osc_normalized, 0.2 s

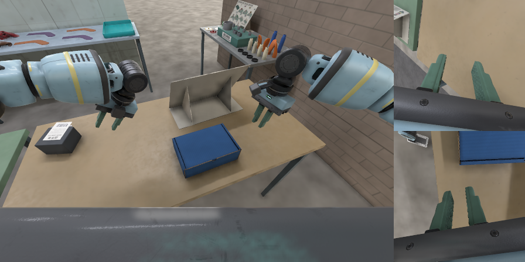R 474 -220 1056, -7 14 -99, 85 53 1, 20. L 462 317 1051, -21 62 -76, 33 -68 -65, 40. Base. Head 0 49. Camera 97 0 1434, 66 0 -75, 0 -100 0

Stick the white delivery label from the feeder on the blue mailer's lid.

[0.000, 0.000, 0.000, 0.000, 0.000, 0.000, 0.64, 0.000, 0.000, 0.000, 0.000, 0.000, 0.000, 0.27, 0.050, 0.190, -0.080, 0.000, 0.000]
